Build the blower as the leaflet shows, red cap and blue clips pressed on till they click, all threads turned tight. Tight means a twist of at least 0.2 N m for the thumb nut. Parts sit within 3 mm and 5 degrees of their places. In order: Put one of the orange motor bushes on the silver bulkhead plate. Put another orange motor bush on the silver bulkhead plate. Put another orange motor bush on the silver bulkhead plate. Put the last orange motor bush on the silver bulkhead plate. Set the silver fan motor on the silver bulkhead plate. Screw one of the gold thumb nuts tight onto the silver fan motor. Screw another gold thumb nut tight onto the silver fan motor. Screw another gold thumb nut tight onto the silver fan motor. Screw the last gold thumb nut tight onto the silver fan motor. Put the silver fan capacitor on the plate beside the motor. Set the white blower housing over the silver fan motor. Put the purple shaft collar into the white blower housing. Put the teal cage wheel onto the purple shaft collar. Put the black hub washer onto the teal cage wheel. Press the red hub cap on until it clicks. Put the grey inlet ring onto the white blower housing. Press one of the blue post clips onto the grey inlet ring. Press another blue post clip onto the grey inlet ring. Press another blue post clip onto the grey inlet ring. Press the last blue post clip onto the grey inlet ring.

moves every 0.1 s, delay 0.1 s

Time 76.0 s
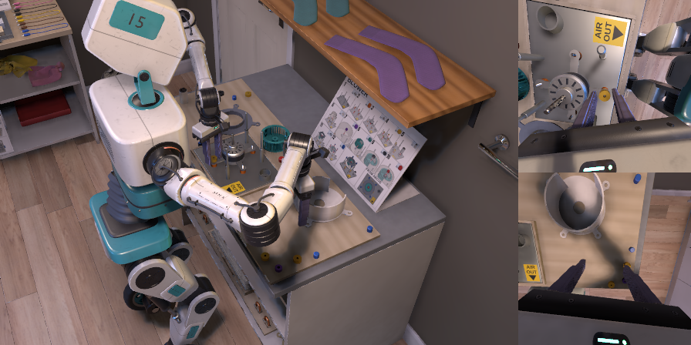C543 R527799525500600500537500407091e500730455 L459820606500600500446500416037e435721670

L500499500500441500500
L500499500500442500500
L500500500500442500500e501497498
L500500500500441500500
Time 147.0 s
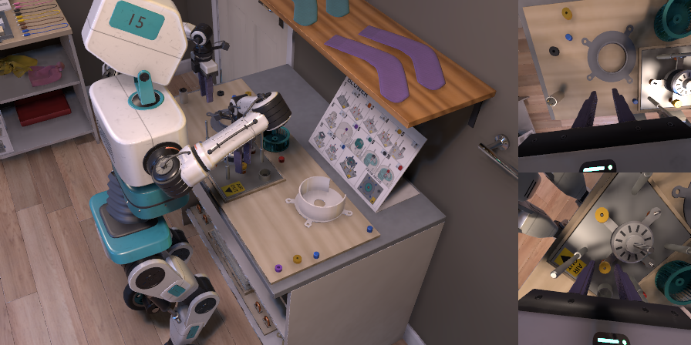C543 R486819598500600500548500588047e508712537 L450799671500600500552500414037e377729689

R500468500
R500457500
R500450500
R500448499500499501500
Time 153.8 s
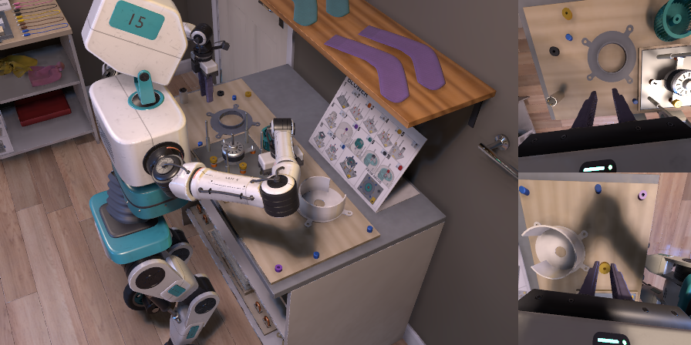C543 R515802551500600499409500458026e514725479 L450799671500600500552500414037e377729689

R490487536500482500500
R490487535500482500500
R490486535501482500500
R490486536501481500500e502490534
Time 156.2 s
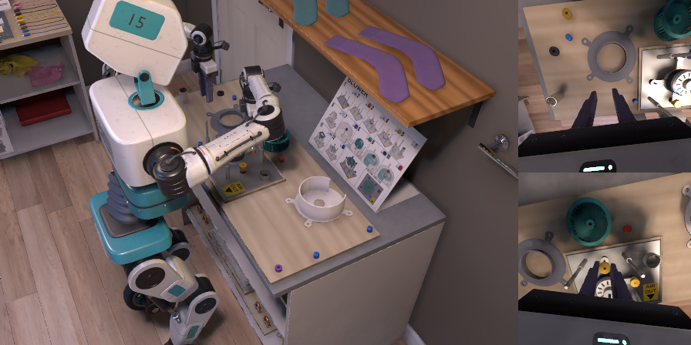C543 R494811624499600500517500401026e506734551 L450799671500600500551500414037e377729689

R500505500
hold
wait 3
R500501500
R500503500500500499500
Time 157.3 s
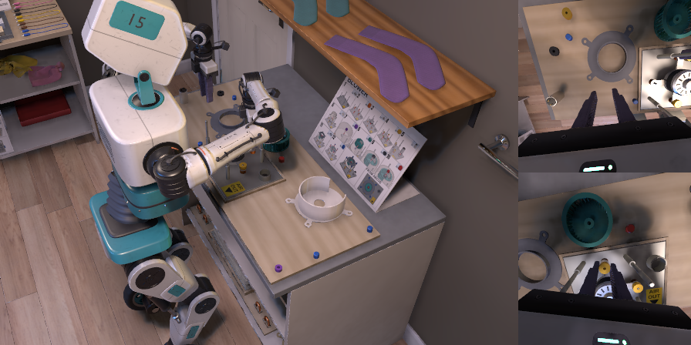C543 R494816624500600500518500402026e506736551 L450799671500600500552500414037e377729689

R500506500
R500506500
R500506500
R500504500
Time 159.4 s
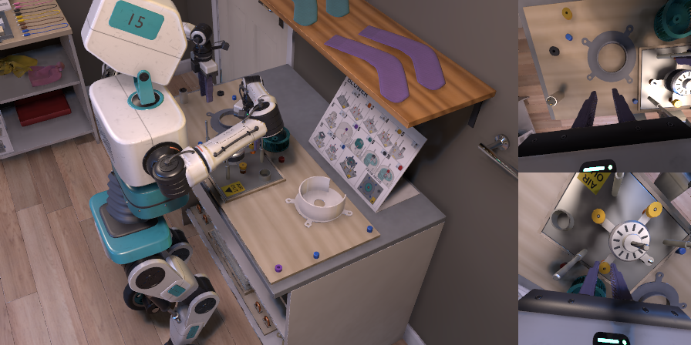C543 R494819624500600500421500561026e505732553 L450799671500600500552500414037e377729689

R501503500500554500500
R501503500500553500500
R501503500500553500500
R501503500500553500500e495491504
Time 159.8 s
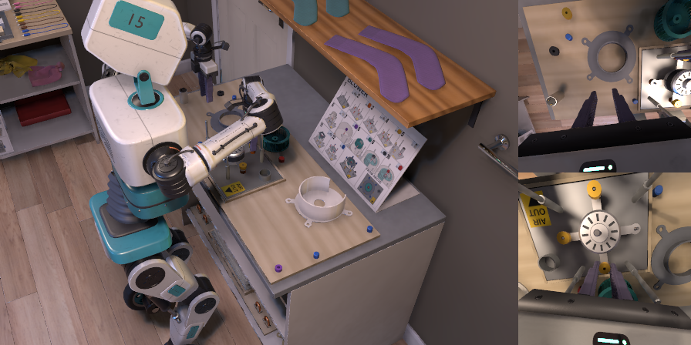C543 R494819624500600500498500600026e503728553 L450799671500600500552500414037e377729689

R501503500499553500500
R501503500499553500500
R501503500500553500500
R501503500500550500500
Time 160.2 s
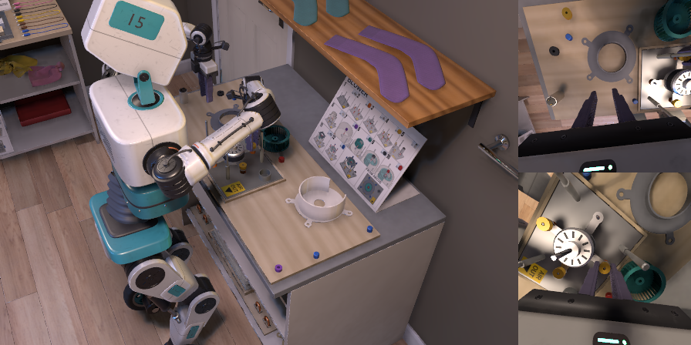C543 R494819624499600500570500572026e501724554 L450799671500600500552500414037e377729689

R501503500500531500500
R501503500499511499500
hold
R501503500500501500500
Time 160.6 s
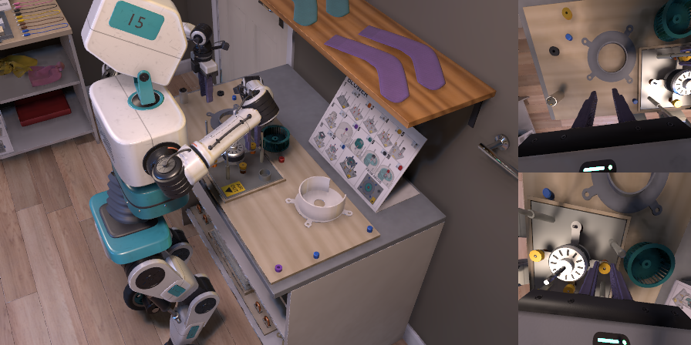C543 R494819624500600500587500550026e500723555 L450799671500600500552500414037e377729689

hold
R500500500500500500500
hold
hold
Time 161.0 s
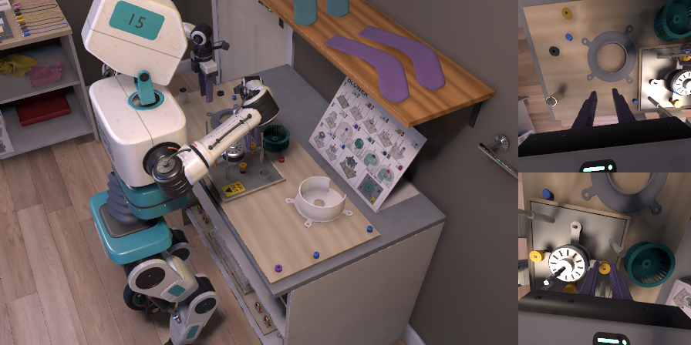C543 R494819624500600500587500549026e500723555 L450799671500600500552500414037e377729689

hold
R500500500500500500511
hold
hold
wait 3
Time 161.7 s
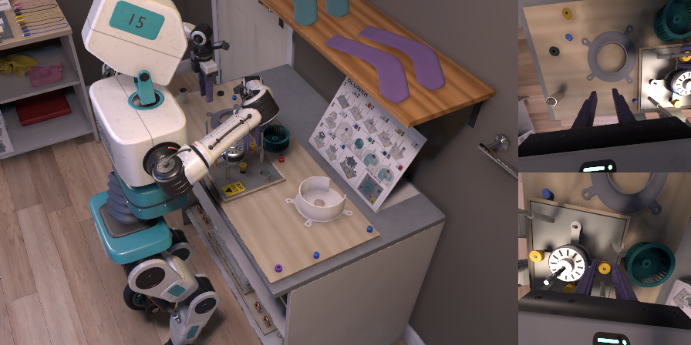C543 R494819624500600500587500549037e500723555 L450799671500600500552500414037e377729689

R500500500500498500500
R500501500500480500500
R501502500500458500500
R501502500500446500500
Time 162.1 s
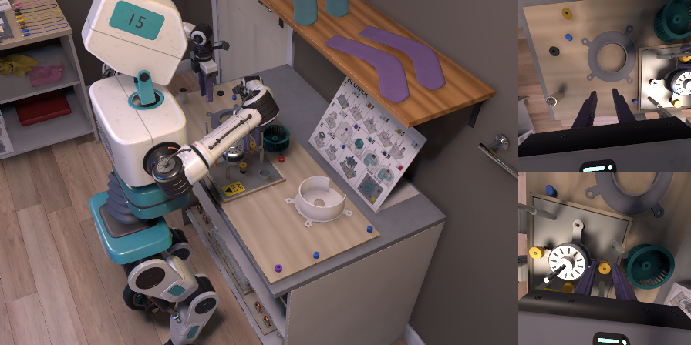C543 R494819624500600500580500560037e501724555 L450799671500600500552500414037e377729689

R500501500500443500500
R500500500500442500500
R500500500500442500500
R500500500500442500500
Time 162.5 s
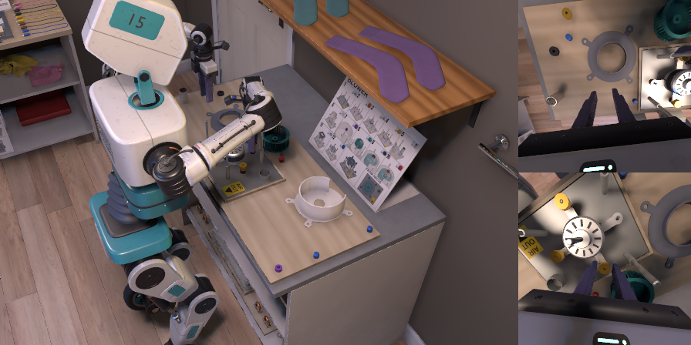C543 R494820624500600500498500600037e503729554 L450799671500600500552500414037e377729689

R500500500501443500500
R500500500501443500500
R500500500500442500500
R500500500500442500500
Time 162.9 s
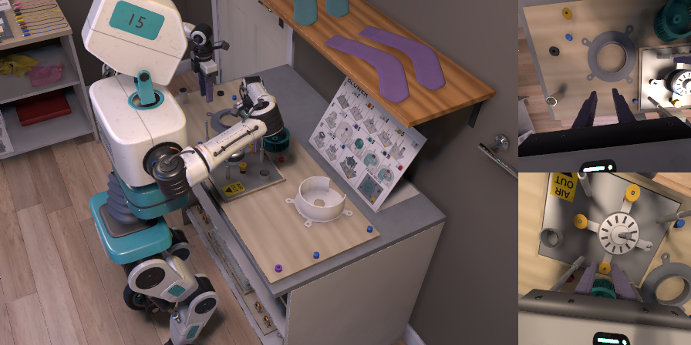C543 R494820624500600500422500563037e505732553 L450799671500600500552500414037e377729689

R500500500500443500500
R500500500500443500500
R500500500500442500500e501502498
R500500500500442500500
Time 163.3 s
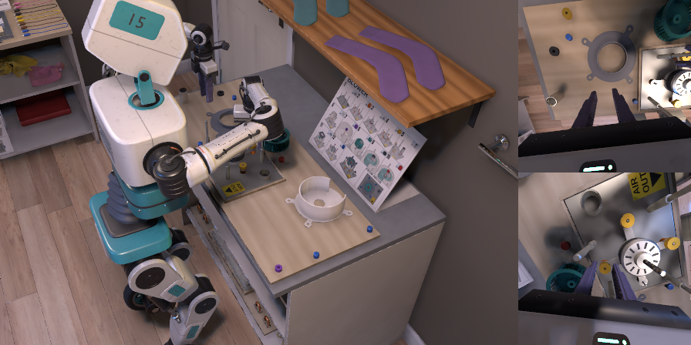C543 R494820624500600500402500481037e505735552 L450799671500600500552500414037e377729689

R500500500500442500500
R500500500500443500500
R500499500500443500500
R500500500500442500500
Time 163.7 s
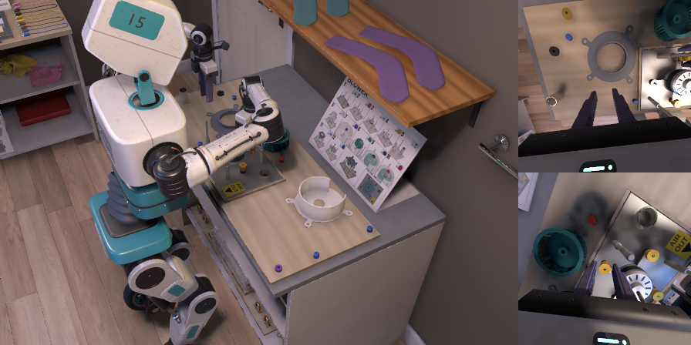C543 R494819624500600500452500412037e506737552 L450799671500600500552500414037e377729689

R500500500500442500500
R500500500500443500500
R500500500500443500500
R500500500500442500500
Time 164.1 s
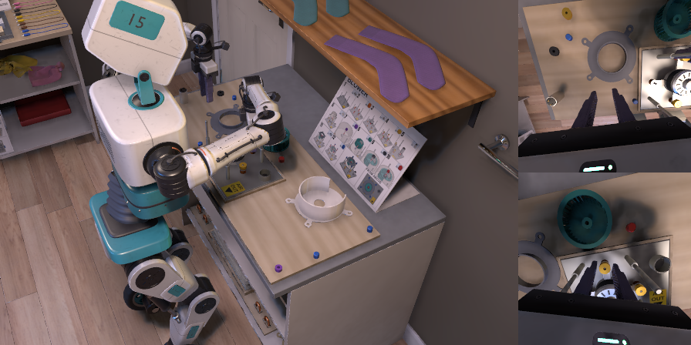C543 R494819624500600500536500407037e507739551 L450799671500600500552500414037e377729689

R500500500500444500500
R500500500500462500500
R500500500500485500500
hold
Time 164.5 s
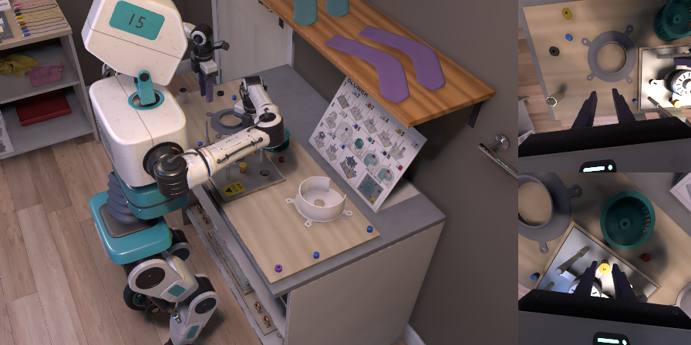C543 R494819624500600500586500449037e507740551 L450799671500600500552500414037e377729689

hold
R500500500500500500464
hold
hold
hold
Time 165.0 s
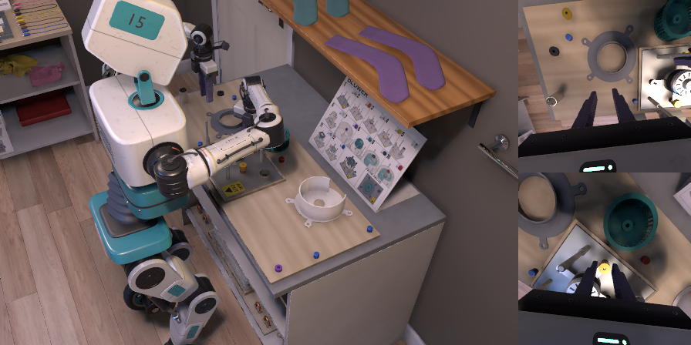C543 R494819624500600500586501450025e507740551 L450799671500600500552500414037e377729689

hold
hold
R501500500500509500500
R501500500500529500500e499493501
R501500500500546500500
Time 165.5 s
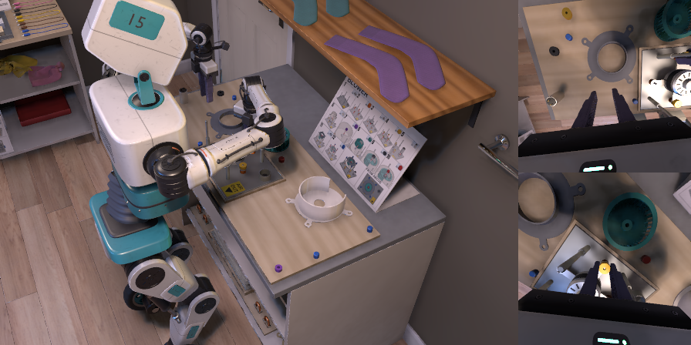C543 R494819624499600500584501445024e507740551 L450799671500600500552500414037e377729689

R500500500500552500500
R500500500500553500500
R500500500500553500500
R500500500500553500500
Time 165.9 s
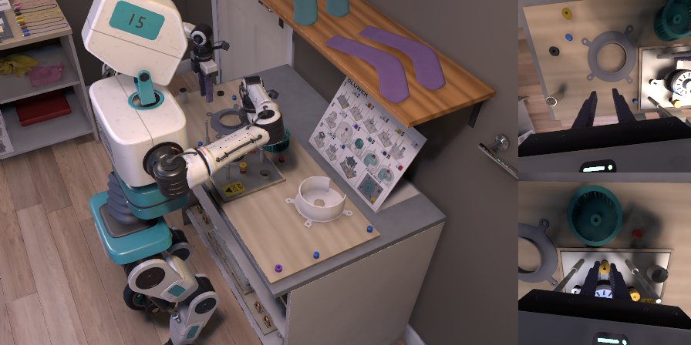C543 R494819624500600500525500403024e506737551 L450799671500600500552500414037e377729689

R500500500500554500500
R500500500500554500500
R500500500500553500500
R500500500500553500500
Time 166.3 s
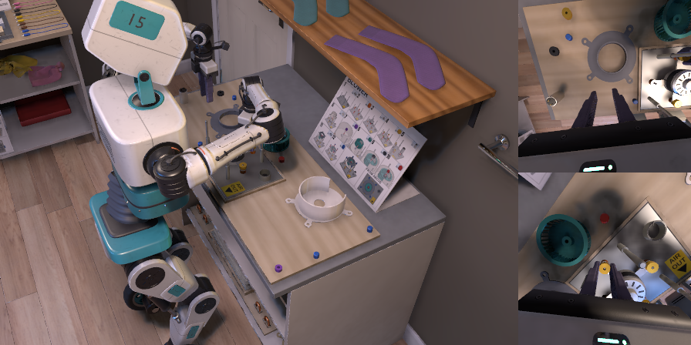C543 R494820624500600500439501421024e506736552 L450799671500600500552500414037e377729689

R500500500500553501500
R500500500500553501500
R501500500500553500500
R501500500500554500500e497492503
